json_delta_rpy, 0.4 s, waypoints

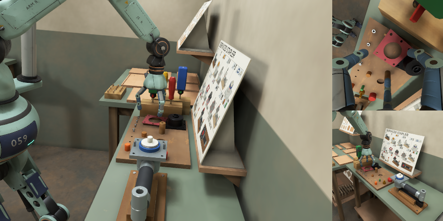R 408 341 88, 0 -1 -100, 96 28 0, 99, tips 0 -57 146, 50 29 146, -50 29 146. Base. Camera 747 -571 466, -28 89 -37, 94 33 8

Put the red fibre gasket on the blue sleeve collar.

{"arm": {"position": {"x": 26.3, "y": -24.9, "z": 14.5}, "rotation": {"roll": -0.1, "pitch": 0.1, "yaw": -0.1}, "grip": 0.50, "thumb": {"thumb_x": 0.0, "thumb_y": 9.2, "thumb_z": 0.0}, "index": {"index_x": -16.1, "index_y": -8.9, "index_z": 0.0}, "middle": {"middle_x": 15.2, "middle_y": -8.8, "middle_z": 0.0}}, "base": {"forward": -0.2, "left": 0.0, "turn_left": 0.0}}
